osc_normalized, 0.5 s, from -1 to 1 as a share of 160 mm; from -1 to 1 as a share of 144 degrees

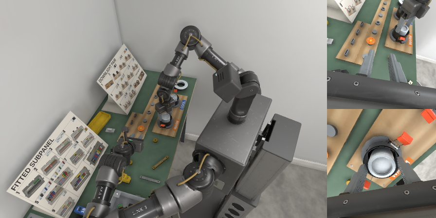R 445 -109 64, 0 0 -100, -38 -92 0, 64. L 449 145 160, 30 -78 -54, -93 -36 0, 30. Base. Camera 5 557 1024, 37 -55 -75, -84 -54 -2

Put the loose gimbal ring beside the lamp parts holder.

[-0.002, -0.003, 0.003, 0.000, 0.000, -0.416, -0.16, 0.000, 0.000, 0.000, 0.000, 0.000, 0.000, 0.46, 0.000, 0.000, 0.000]
